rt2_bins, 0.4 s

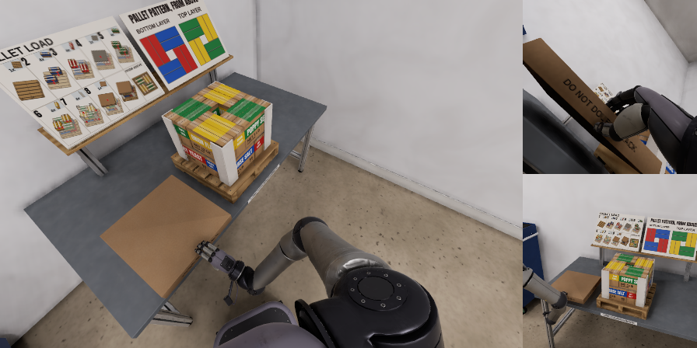R 392 70 71, 75 58 -33, 26 21 94, 29, tips 13 21 105, 17 62 106, 3 63 105, -11 62 102. Base. Head -23 53. Camera 119 -30 788, 56 -24 -80, -39 -92 0

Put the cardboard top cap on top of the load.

0 128 127 206 128 128 128 209 128 128 128 128 128 128 128 128 128 128 128 128 128 128 128 128 128
